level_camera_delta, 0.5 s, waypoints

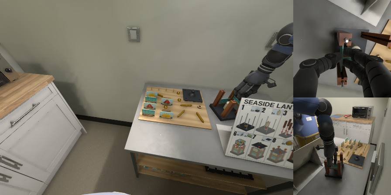R 575 473 520, -11 99 0, -98 -11 -14, 0, tips 0 -11 176, 15 10 178, -15 10 178. Base. Camera 611, 0 68 74, 100 1 0

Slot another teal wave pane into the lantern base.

R500549500500500505500t500511494i500491496m500491496 B500500500
